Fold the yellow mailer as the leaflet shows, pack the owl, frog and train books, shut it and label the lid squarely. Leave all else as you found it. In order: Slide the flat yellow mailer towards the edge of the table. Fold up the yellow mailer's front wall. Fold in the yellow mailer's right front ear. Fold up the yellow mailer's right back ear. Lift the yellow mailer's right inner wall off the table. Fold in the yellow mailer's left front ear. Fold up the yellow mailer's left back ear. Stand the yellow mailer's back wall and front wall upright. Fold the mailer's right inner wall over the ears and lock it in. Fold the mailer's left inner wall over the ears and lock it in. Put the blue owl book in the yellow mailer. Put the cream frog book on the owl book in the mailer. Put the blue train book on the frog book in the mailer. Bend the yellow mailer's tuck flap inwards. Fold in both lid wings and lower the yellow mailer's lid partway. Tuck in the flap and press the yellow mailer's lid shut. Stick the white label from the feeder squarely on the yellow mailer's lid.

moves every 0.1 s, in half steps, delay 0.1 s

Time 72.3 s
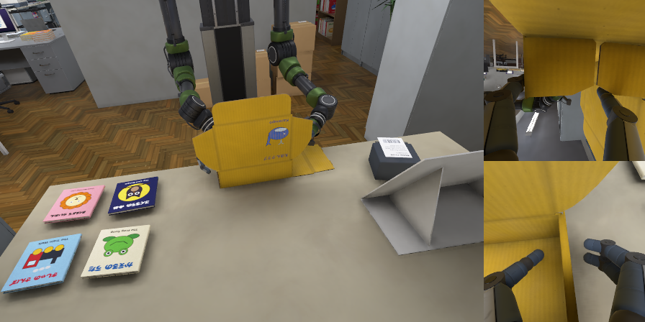C536 R467632420507575434401497487070t500454643i512541643m488541643e425579538 L521629446407531478522495403125t500562650i512441650m488398630e535579548

R519422526540496501500i500506503m500506503
R528444533544498505500m500504502
R536464538545500507500
R540478541545500509500
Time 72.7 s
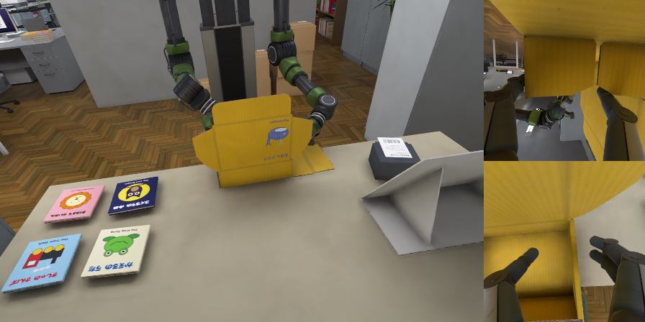C536 R472621426506589455401499485079t500451645i512547646m488547646e427579531 L521629446407531478522495403125t500562650i512441650m488398630e535579548

R542484541545502509500
R544486541545500509500
R544492541545500507500
R540514539543500507500
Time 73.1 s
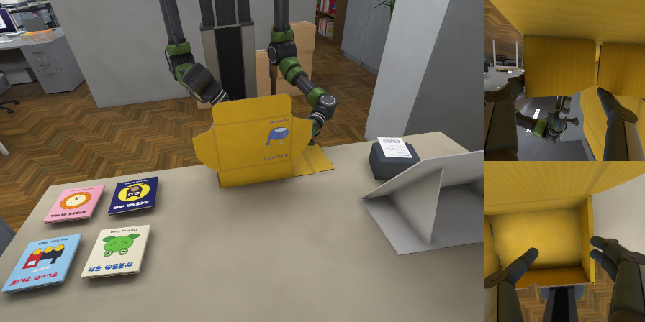C536 R479619433501598478401498485079t500451645i512547646m488548646e430578523 L521629446407531478522495403125t500562650i512441650m488398630e535579548

R534540534538500506500
R522574523524500505500
R511596511512500501500
R502596504
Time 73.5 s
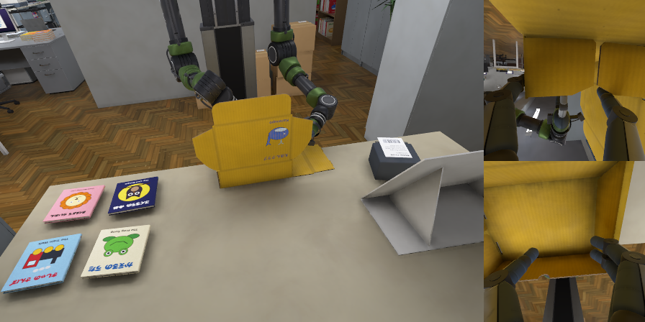C536 R484630438497600499401497485079t500451645i512547646m488548646e434576515 L521629446407531478522495403125t500562650i512441650m488398630e535579548

R498582502
R498562502
R498546502
R500526502
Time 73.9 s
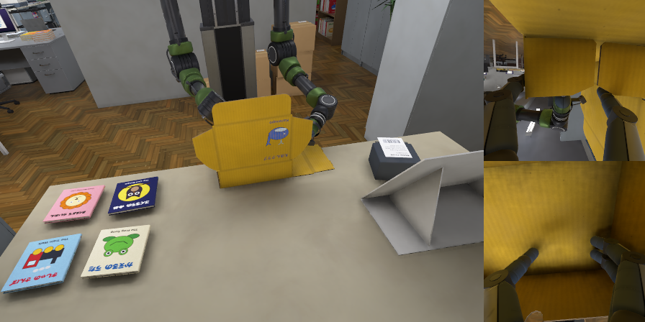C536 R485642438498600500401498485078t500452645i512547646m488548646e434576515 L521629446407531478522495403125t500562650i512441650m488398630e535579548

Rt500499501
hold
Ri500500501
hold
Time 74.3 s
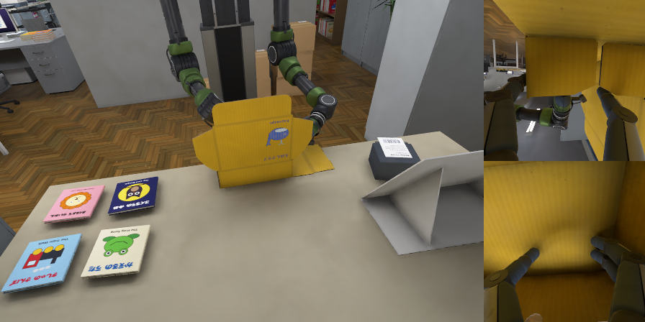C536 R485642438499600500401499484078t500453645i512547646m488548646e434576514 L521629446407531478522495403125t500562650i512442650m488398630e535579547

Rt500498501i500500501 L502498500
L515484508
Rm500499501 L533472514
Rt500497502 L561472511500500496500
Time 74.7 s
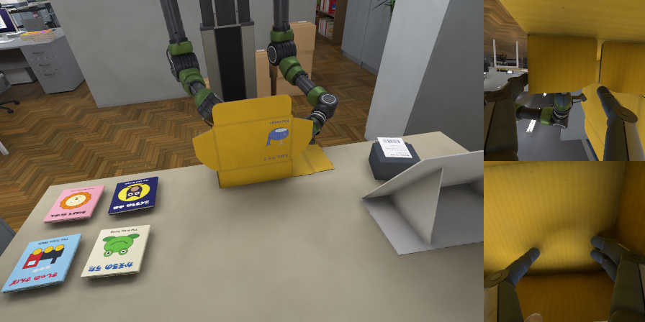C536 R485642438499600500401499484078t500453645i512547646m488548646e434576514 L523627447407531478522495403125t500562650i512442650m488398630e535579548

Ri500501501 L582482505503502492500
L582502487508506483500
Rt500496501 L568518469511508471500
L551530455514510461500
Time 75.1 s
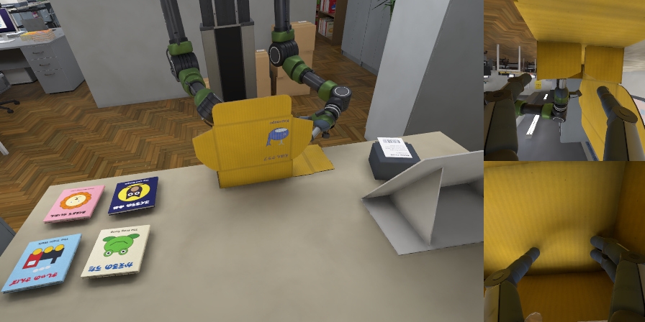C536 R485642438500600500401500484078t500453646i512547647m488548647e434576514 L537626446410540481519496402125t500562650i512442650m488398630e538578542

L537532454515510459500
R498522502499502506500t500495500 L522522466511506471500
hold
hold
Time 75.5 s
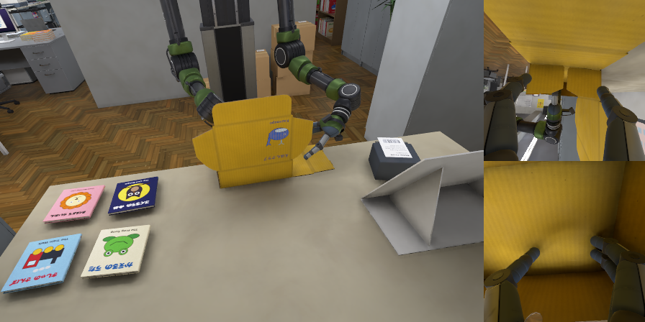C536 R485642438500600500401500484078t500453646i512547647m488548647e434576515 L542631440418557488514500401125t500562650i512442650m488398630e542578536

Rt500495500
Ri500502500 L500502500
Rt500494500 Lt500513496i500485497m500527517
Rm500499500 Lm500527517
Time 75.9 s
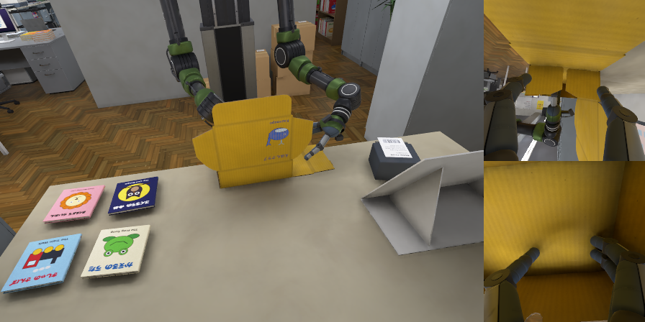C536 R485642438499600500401499484078t500452646i512547647m488548647e434576514 L542631440419557488514500401126t500564649i512439650m488402633e542578536

Lm500523513
Lt500505498i500494498m500509503
Rt500494500 Li500498499m500503500
hold
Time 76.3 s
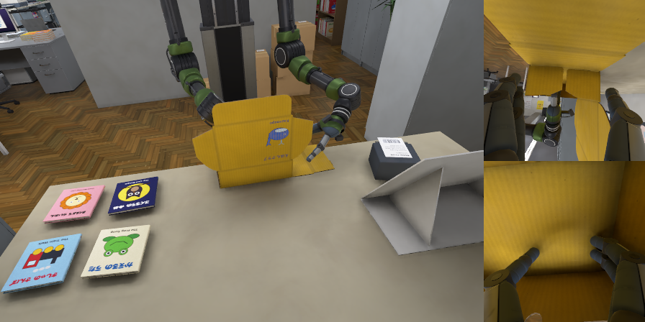C536 R485642438499600500401499484078t500452645i512547647m488547647e434576514 L542631440419557488514500401126t500575646i512426647m488428649e542578536

Rt500493500 Lm500498498
Ri500503500
hold
L496502500t500495500i500504500m500503499
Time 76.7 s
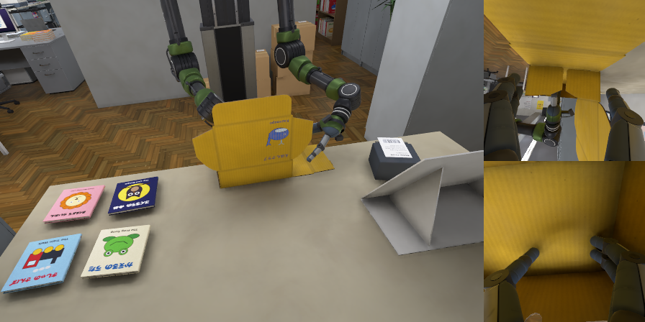C536 R485642438499600500401499484078t500452645i512547647m488547647e434576514 L542631440419557488514500401126t500575645i512426647m488427647e542578536

L480510498t500488500i500512500m500511500
L458520495t500488500m500511500
L442520493m500506500
Rt500492500i500504500 L437514491t500497501i500501500m500502500
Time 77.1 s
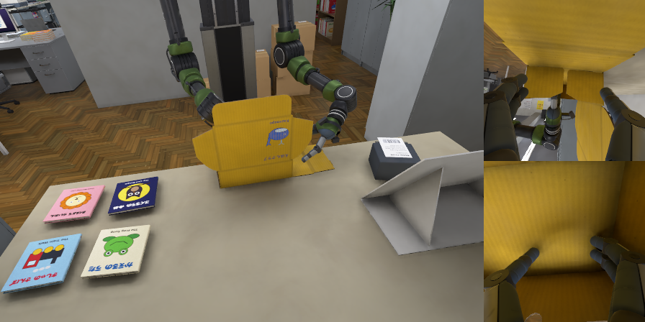C536 R485642438499600500401499484078t500452645i512547647m488547647e434576514 L536633440419557489514500401108t500563646i512438647m488438647e541578537

L437508491t500498500i500502500m500501500
L435506491t500498500i500501500
L433504490t500494501i500504501m500503501
L431504490t500493501i500505501m500504501
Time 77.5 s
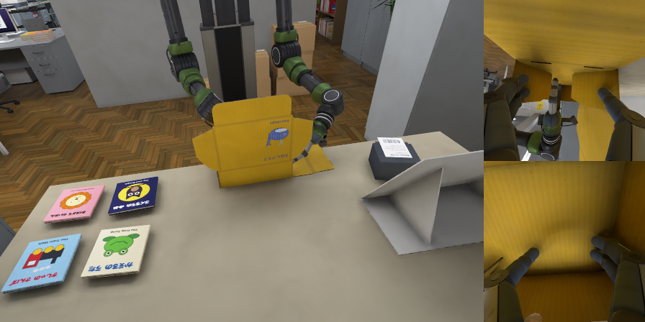C536 R485642438499600500401499485079t500452645i512549647m488547646e434576514 L526634439419558489514500401105t500561646i512439647m488439647e539578539

L433502490t500494501
Ri500502500 L437504491t500496500i500504500m500502500
Rm500500501 L457502493t500497500i500503500m500502500
L484500498t500499499m500501499
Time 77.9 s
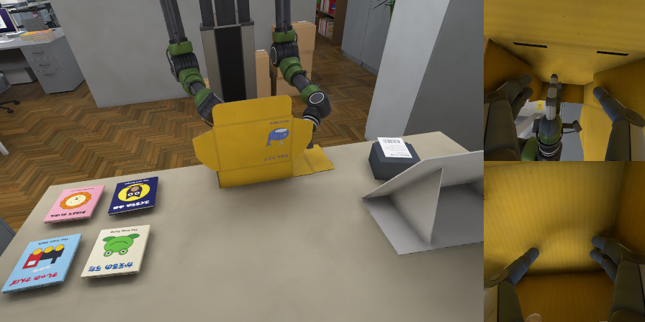C536 R484642438499600500401499485079t500452645i512549646m488547646e434576514 L513635437419558489514500401092t500553647i512445648m488444648e537578541

Ri500501500 L528492503t500502499i500500499
L564484507t500504499i500498499m500499499
Rt500492501m500501501 L587478510t500505500m500497499
Ri500499500 L593476513i500497500
